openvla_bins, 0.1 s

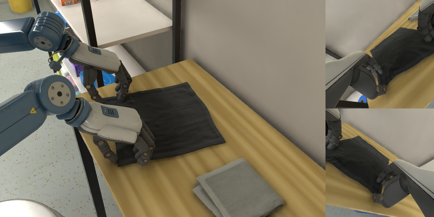R -99 117 844, 7 75 65, 96 -24 17, 43, tips 22 34 177, 30 99 178, 6 99 178, -18 100 173, -39 103 155. L -170 -37 1028, 6 76 65, -96 23 -17, 43, tips 21 -34 177, 30 -99 178, 6 -99 178, -18 -99 173, -39 -103 155. Camera 657, -2 -76 -65

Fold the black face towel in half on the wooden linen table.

128 128 128 128 128 128 82 128 128 128 128 127 128 128 128 128 128 128 128 128 127 128 128 128 128 128 128 128 80 128 128 128 128 129 128 128 129 128 128 129 128 128 129 128
